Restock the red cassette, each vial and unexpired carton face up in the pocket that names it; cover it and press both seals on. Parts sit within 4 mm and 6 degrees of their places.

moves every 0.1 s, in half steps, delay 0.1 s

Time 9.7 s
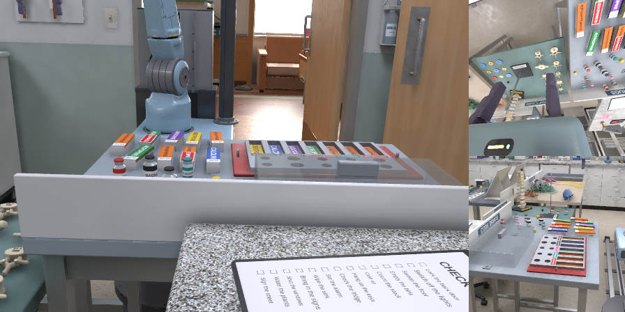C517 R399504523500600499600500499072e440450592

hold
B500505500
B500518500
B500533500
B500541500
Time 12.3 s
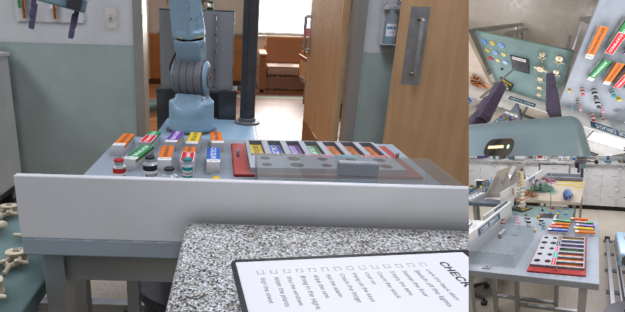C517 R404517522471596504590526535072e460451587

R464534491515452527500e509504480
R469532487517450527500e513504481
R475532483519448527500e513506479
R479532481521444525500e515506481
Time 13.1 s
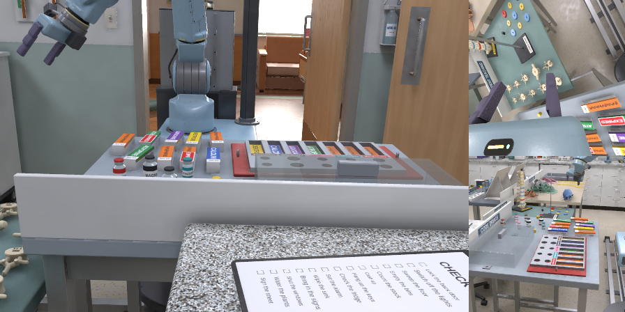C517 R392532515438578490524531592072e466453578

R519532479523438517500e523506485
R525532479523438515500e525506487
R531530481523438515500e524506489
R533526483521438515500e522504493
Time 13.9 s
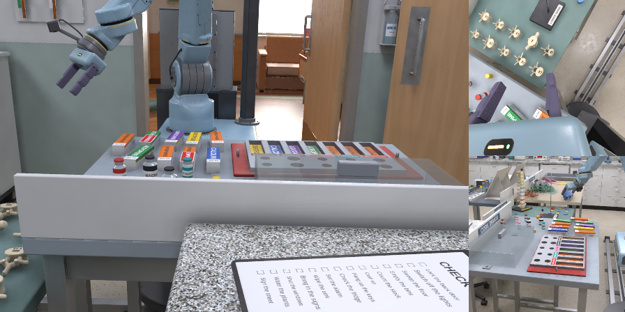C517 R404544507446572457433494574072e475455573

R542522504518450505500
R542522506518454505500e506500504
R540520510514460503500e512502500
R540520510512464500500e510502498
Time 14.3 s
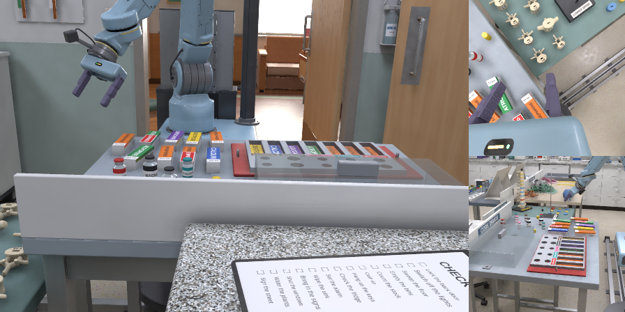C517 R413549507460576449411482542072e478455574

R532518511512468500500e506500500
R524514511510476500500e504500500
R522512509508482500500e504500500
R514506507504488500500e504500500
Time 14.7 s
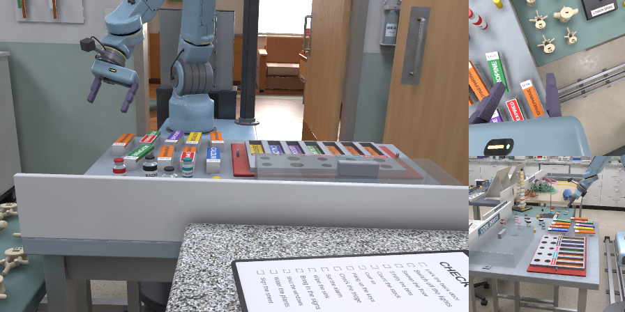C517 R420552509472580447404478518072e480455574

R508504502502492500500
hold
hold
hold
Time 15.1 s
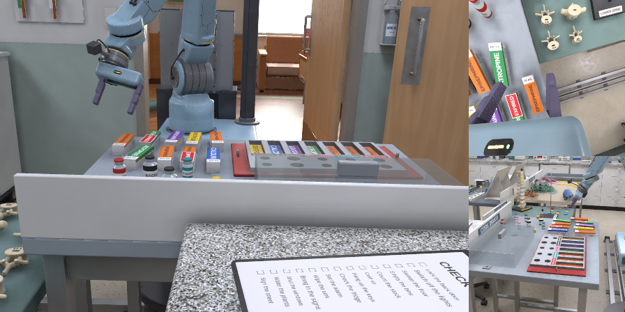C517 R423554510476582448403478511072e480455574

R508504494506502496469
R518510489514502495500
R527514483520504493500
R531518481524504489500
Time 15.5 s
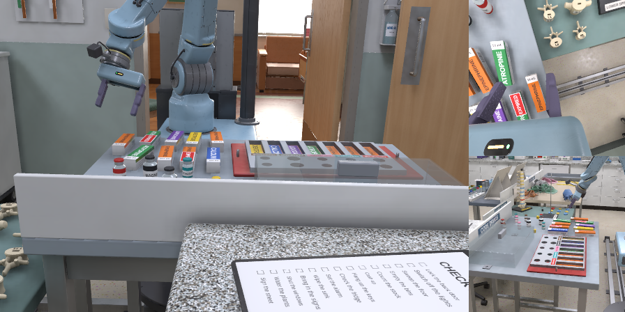C517 R425555509477586453403480510072e482456572

R537520478527506487500
R541522476531508485500
R543524476531510483500
R541526476529510483500
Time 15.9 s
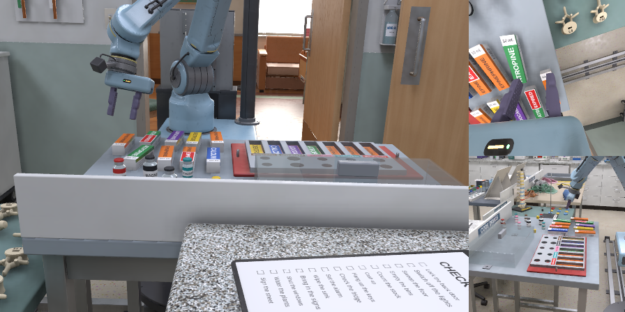C517 R434559503485595474401488511041e495465560

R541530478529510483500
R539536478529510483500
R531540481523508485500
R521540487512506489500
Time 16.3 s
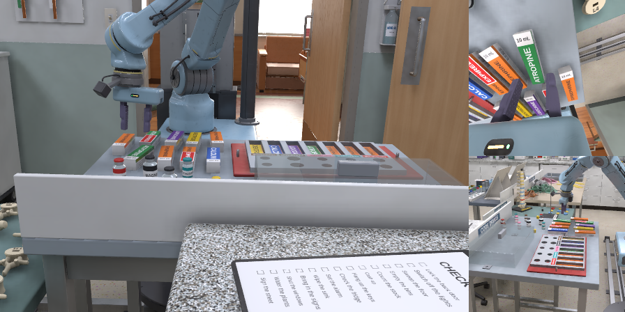C517 R442566498496600496401497516041e499475548

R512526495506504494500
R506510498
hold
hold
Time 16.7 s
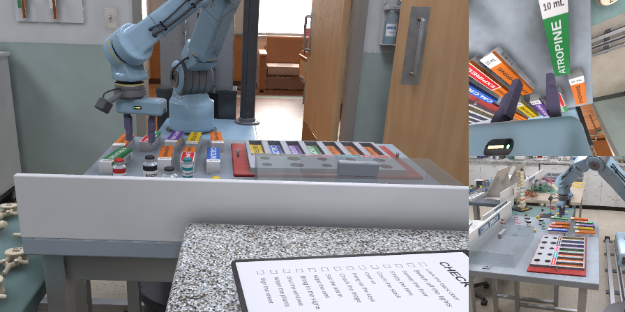C517 R445571497500600500402500519041e498480543

R488492494
R474486489
R461490482498498500500
R453496478
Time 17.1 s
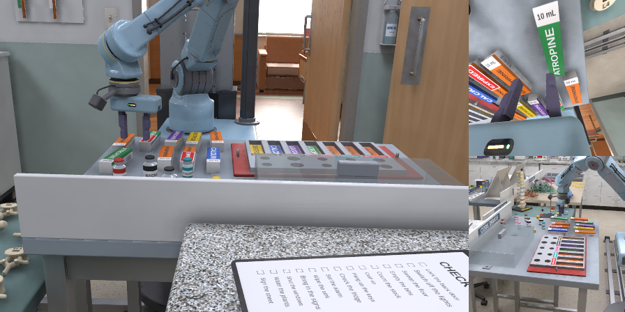C517 R441569496500600500402500518041e496480543

R455498478498500500500
R467500485
R484500491
R496500498
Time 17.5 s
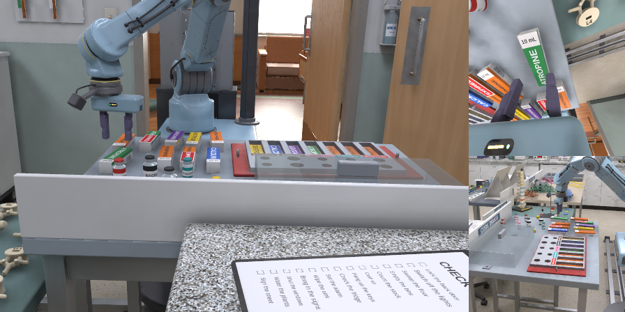C517 R433569492500600499402500518041e490482538

hold
hold
R500514500
R500528500
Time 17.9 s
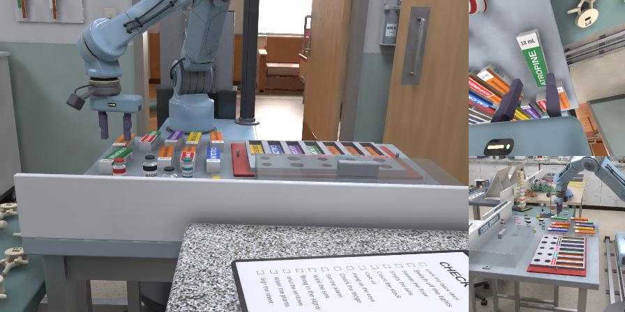C517 R432569492500600499402500518041e489482538

R500538500
R502540500
R502538500e503522482
R502530500e503518486
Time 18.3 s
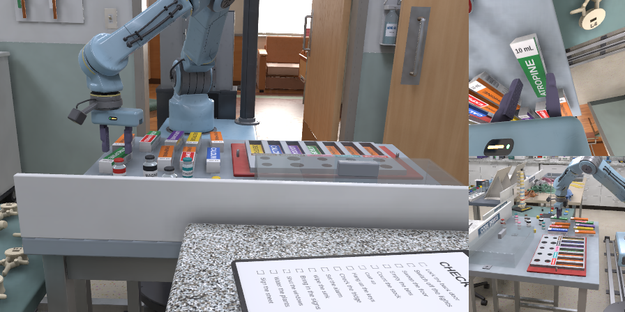C517 R433577491500600499402500518041e489485535

R502516500e500510494
Re498504498
hold
hold
R500500500500498498487
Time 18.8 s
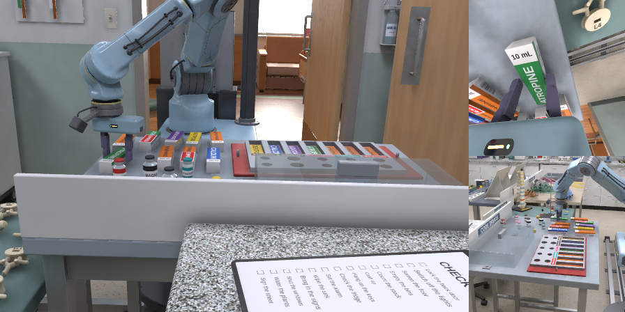C517 R433580491500600499402500518041e490488533

hold
R500500500500500500500
hold
R500490500
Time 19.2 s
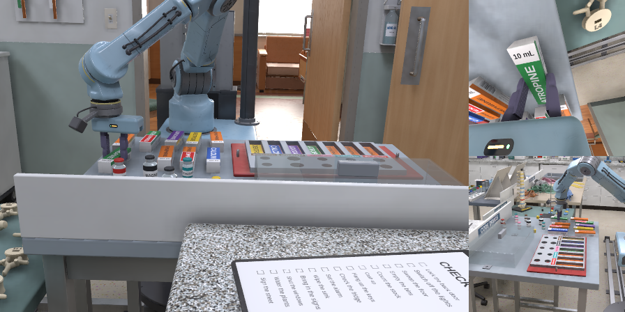C517 R433580491500600499402501517030e489488533

R502470500
R516448503
R536434507500498500500
R561438515500496500500
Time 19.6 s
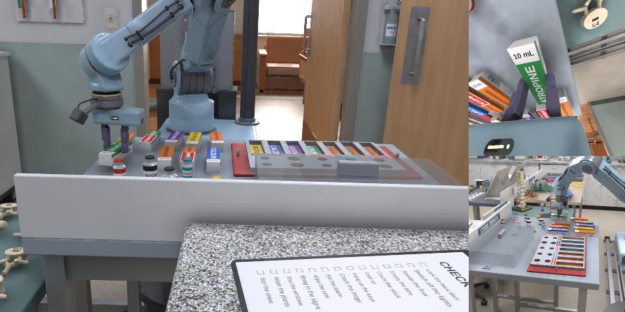C517 R434574492500600499402501517029e490484536

R581456521500496500500
R595472524500496500500
R597484524500496500500e562480555
R601492524500496500500
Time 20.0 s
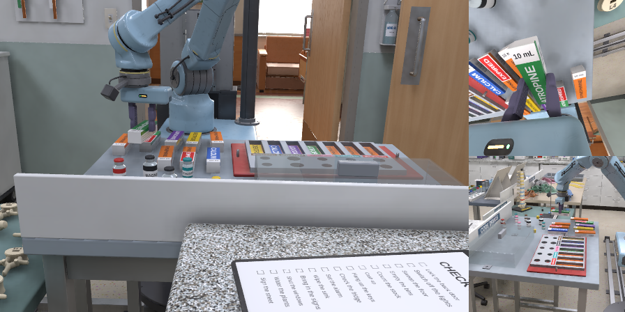C517 R451564496501600498401501514029e500476549

R603498524500494500500
R601500524500494500500
R599500524500496500500
R601500524500496500500
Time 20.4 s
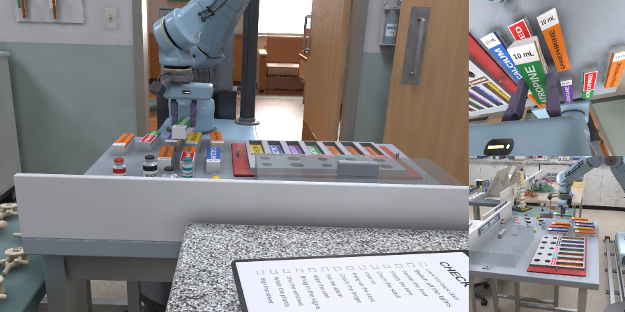C517 R473563501501600498401501510029e513472561

R599500526500494500500
R599500524500494500500
R601500524
R599500524500496498500
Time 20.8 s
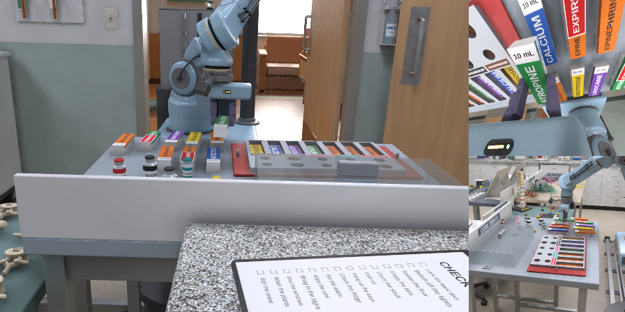C517 R495563507500600498400500507029e521471573

R599502522500494498500e536510544
R601502524500494500500
R603502524502494500500
R599502524500496500500
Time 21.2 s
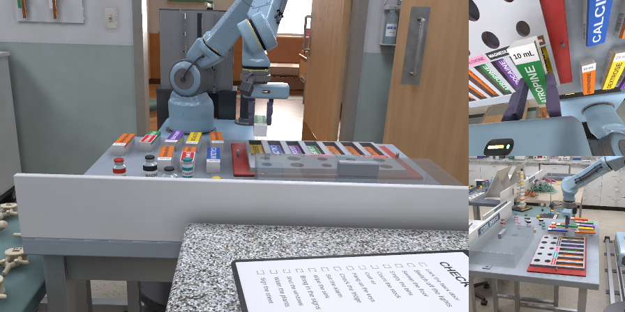C517 R517563512501600498400501503029e529473583

R599506524500496500500
R599514526500494500500
R591524522
R571532517500496498500
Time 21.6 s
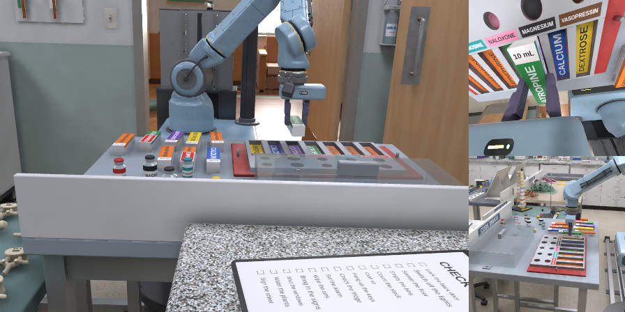C517 R539565518501600499400501499029e536476591

R542536510
R516530503
hold
hold
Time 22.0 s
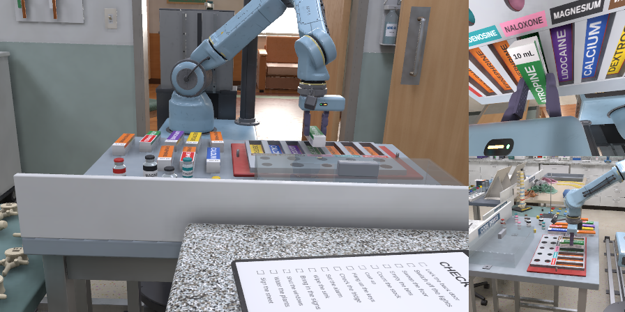C517 R549572520501600499400501498029e541481592

hold
hold
R500500500
R500502500
R502506500
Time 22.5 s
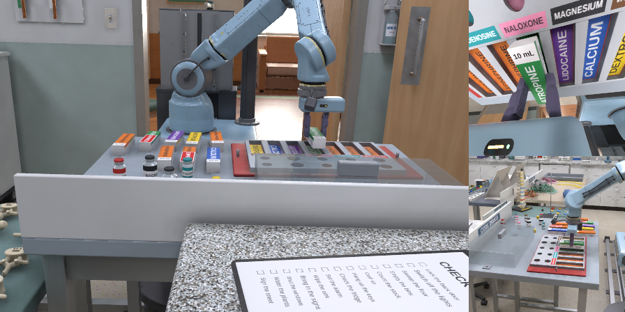C517 R549572520501600499400501498029e541481592

R502508500
R500510500
R498510500
R500510500
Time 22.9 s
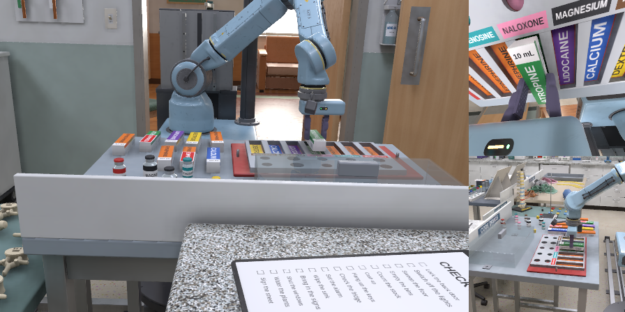C517 R549574520501600499400501498029e542482591

R500510500
R500512500
R500512500
R500510502
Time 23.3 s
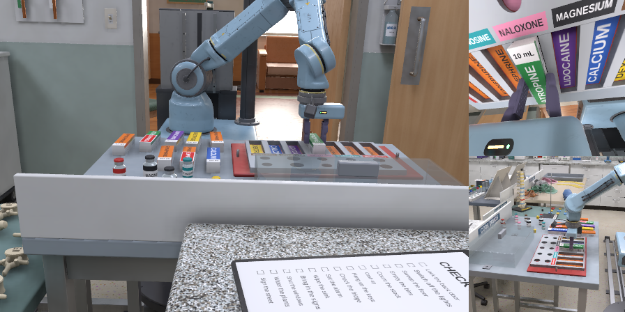C517 R549576520501600499400501498029e542483590

R500510502
R500510500
hold
R500500500
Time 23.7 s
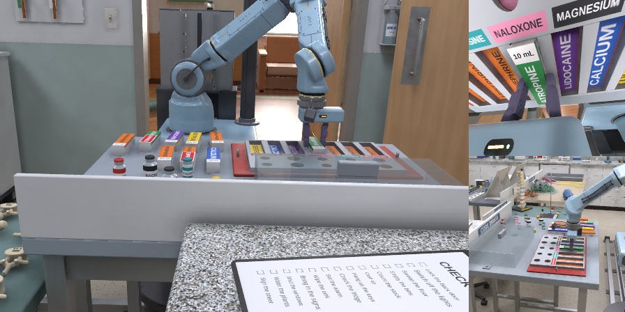C517 R549578520501600499400501498029e543484590

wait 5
R500500500500500500512
hold
hold
hold
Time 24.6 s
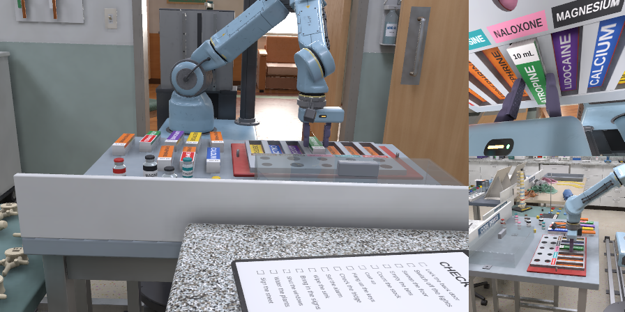C517 R549578521501600499400501498042e543484590

hold
R498498500
R498496500
R496486498
R494470498
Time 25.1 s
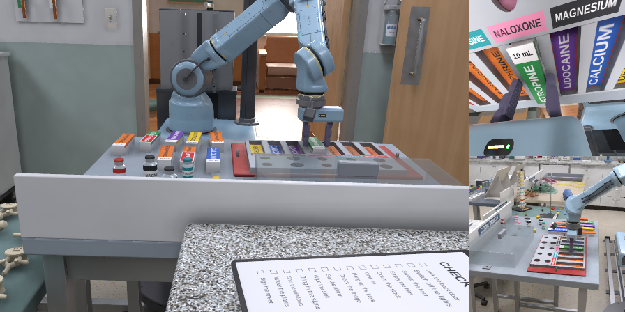C517 R549578520501600499400501498042e543484590

R472460491
R445462480
R421472469
R409484464
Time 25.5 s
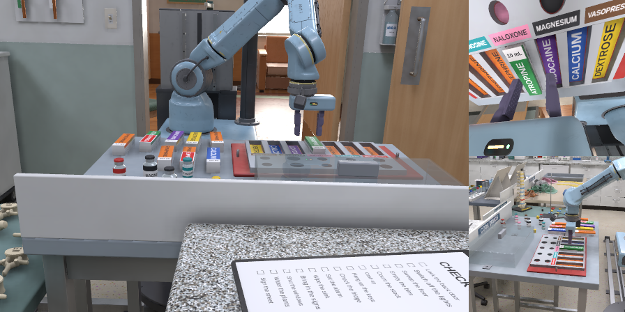C517 R541570517502600499400502498042e538479589

R405492462
R407496464
R407498464500498502500
R405500464
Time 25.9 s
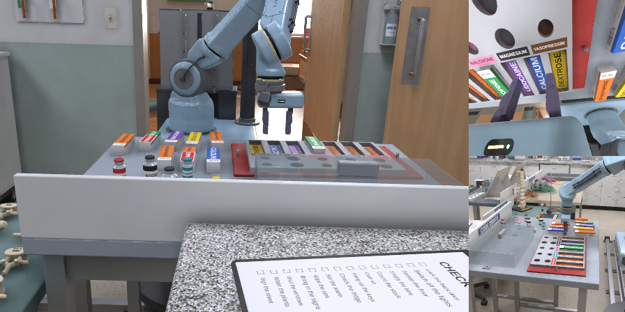C517 R520568509501600499400501497041e531476580

R409502464e474504449
R409504464e472508447
R409508464e468510443
R413514466e468512443
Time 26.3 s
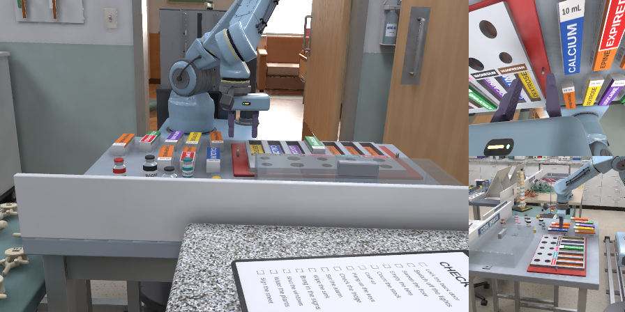C517 R500569501501600499400501497041e525476569

R431520473500500500500e474516451
R455524482
R476520493
hold
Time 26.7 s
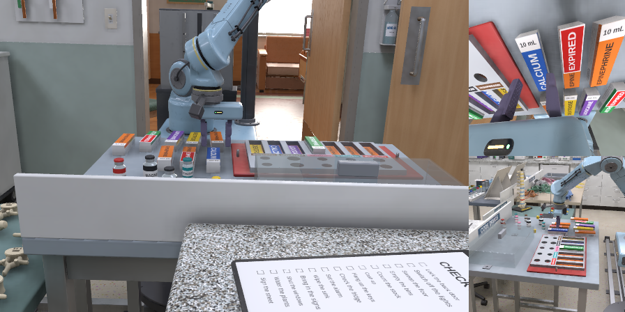C517 R487573496501600499400501497041e519479558

R500502500
hold
hold
R502508500
R502520500
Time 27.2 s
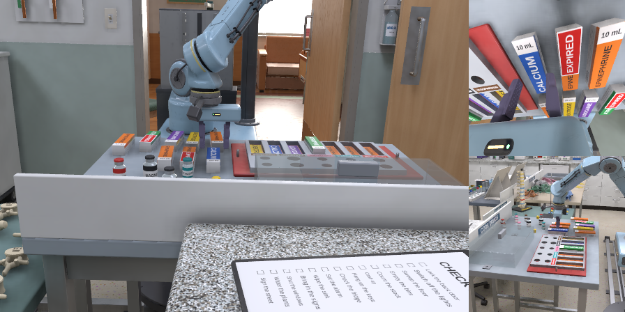C517 R486574496501600499400501497041e519480557

R502530500
R502530500
R502520500
hold
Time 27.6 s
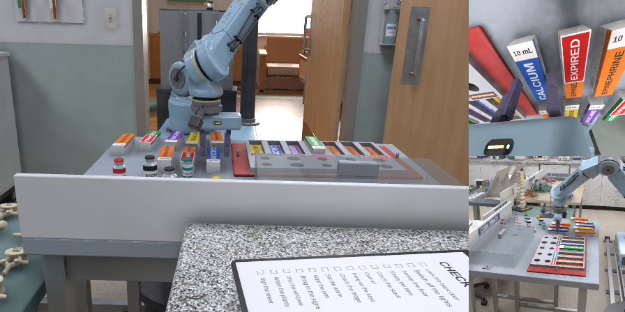C517 R487579496501600499400501497041e520482555

R500502500
hold
R500500500500500500487
hold
hold
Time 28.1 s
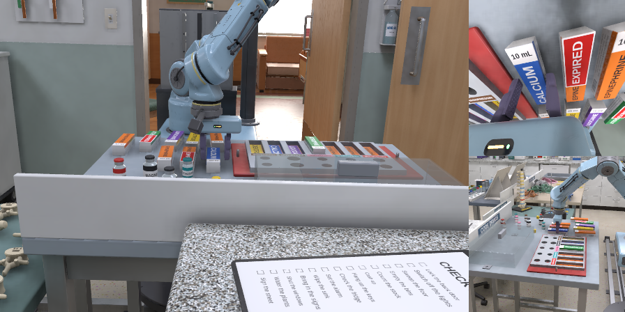C517 R487580496501600499400501497041e520483555

hold
R500500500500500500497
hold
hold
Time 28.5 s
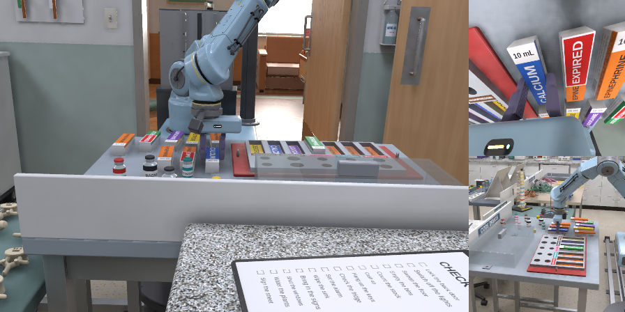C517 R487580496501600499400501497029e520483555

R502486500500500500496
R502466500500500500509
R520450511
R545444528
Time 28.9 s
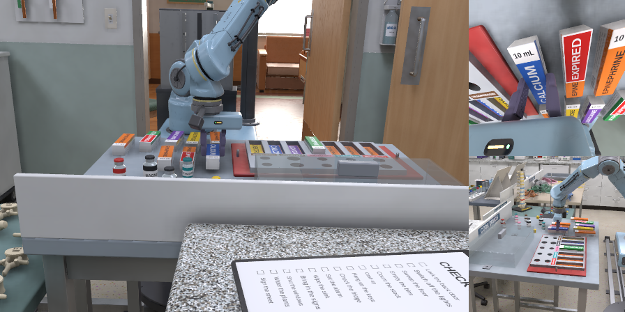C517 R487577496501600499400501497029e520481556

R570454543
R582472551
R588490556
R590498556
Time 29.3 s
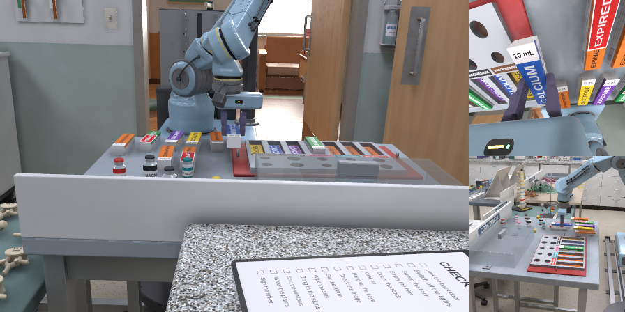C517 R501567504501600499400501497029e523474571

R588506554e537500562
R584512552500502500500
R566522541
R539530526
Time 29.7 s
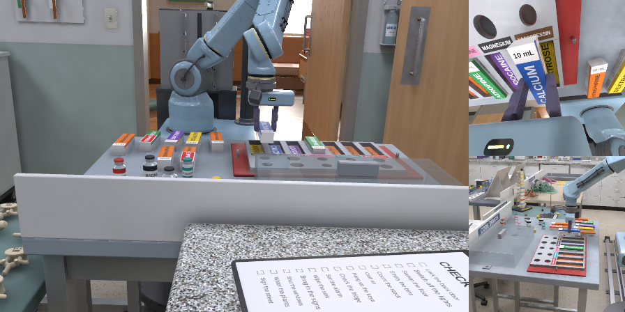C517 R520568516501600499400500497029e531474585

R518524511
R506512504
hold
hold
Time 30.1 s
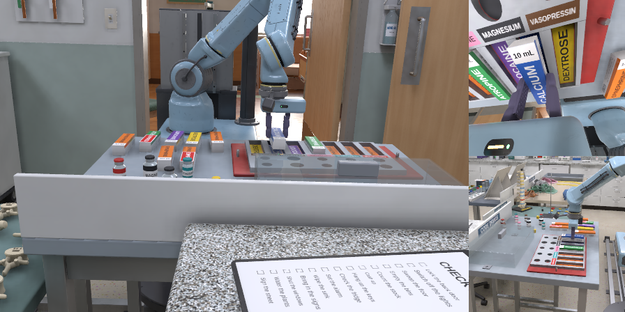C517 R526573520501600499400501498029e534475587

hold
R500500500
R500504500
R500508500
R500510500
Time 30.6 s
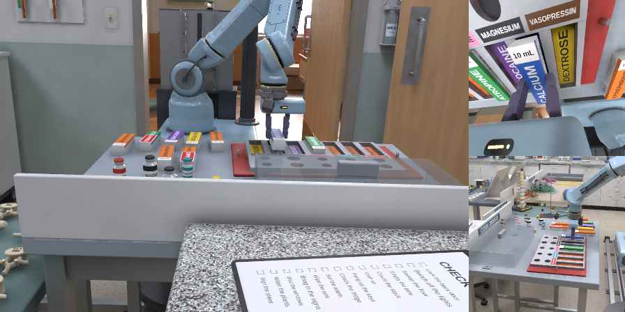C517 R525574520501600499400501498029e534476587

R500510500
R500510500
R500510500
R500510500
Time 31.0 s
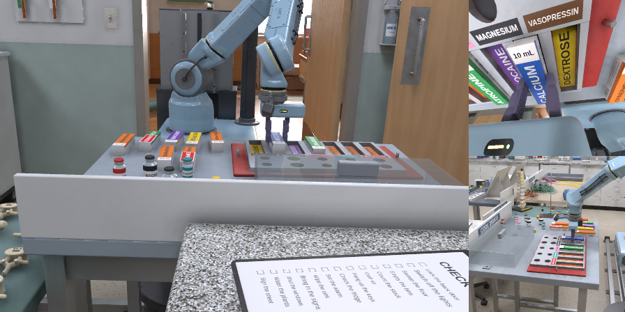C517 R525576520501600499400501498029e535477586

R500510500
R500510500
R500508500
hold
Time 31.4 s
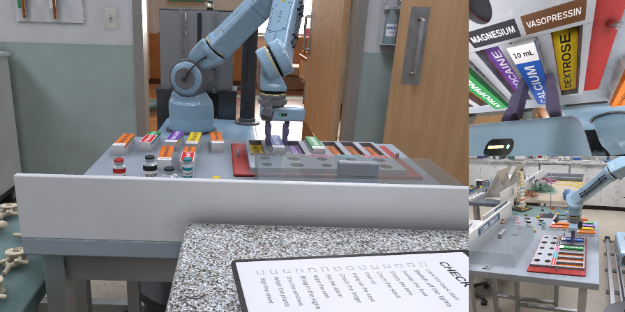C517 R525578520501600499400501498029e535478584

hold
R500500500500500500511
hold
hold
hold
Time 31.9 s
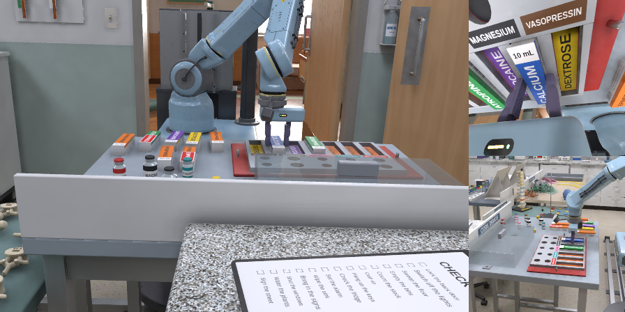C517 R525578520501600499400501498039e535478584

hold
R498498500
R496492500
R492474502
R480460507500498500500
